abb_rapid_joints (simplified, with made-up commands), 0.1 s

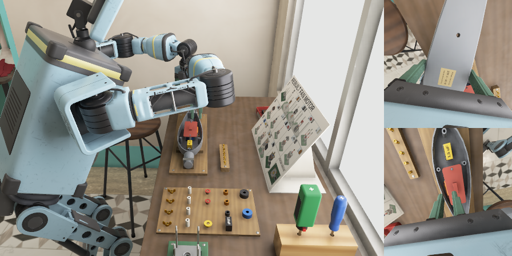R joints 128 27 -100 101 -83 83 18, 496 -99 115, -1 -1 -100, -81 59 1, 20. L joints 119 20 -87 78 -91 93 -103, 580 93 123, 0 0 -100, 32 -95 0, 100. Torso joints 376. Base. Camera -166 -1051 716, 49 72 -49, 83 -56 0
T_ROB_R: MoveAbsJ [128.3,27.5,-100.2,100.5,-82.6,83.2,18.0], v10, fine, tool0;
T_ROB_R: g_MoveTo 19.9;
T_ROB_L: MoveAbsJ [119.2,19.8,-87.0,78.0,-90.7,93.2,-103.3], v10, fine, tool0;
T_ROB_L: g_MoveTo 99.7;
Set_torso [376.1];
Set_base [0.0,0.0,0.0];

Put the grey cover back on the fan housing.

T_ROB_R: MoveAbsJ [129.8,30.1,-99.6,96.1,-80.8,85.5,10.9], v300, fine, tool0;
T_ROB_L: MoveAbsJ [119.0,16.1,-86.9,80.5,-90.7,93.2,-89.8], v300, fine, tool0;
T_ROB_L: g_MoveTo 90.0;
Set_base [-0.1,-0.1,0.0];
